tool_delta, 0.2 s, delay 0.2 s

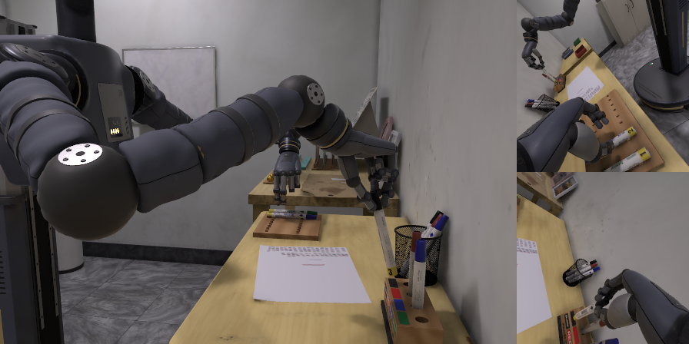R 190 163 691, 31 95 0, 78 -25 58, 6, tips 15 36 124, 24 57 125, 6 58 125, -10 43 56, -22 42 51. L 68 281 1220, 2 100 -2, 18 2 98, 28, tips 15 -25 125, 23 -68 125, 6 -68 125, -10 -40 66, -21 -39 60. Base. Camera 354, 0 16 99, 100 0 0

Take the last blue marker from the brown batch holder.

R486513512500500500494t500509497i499497499m500495498r500500500l500500500 L501507502498503499501t500500500i500500500m500500500r500500500l500500500 B500500500
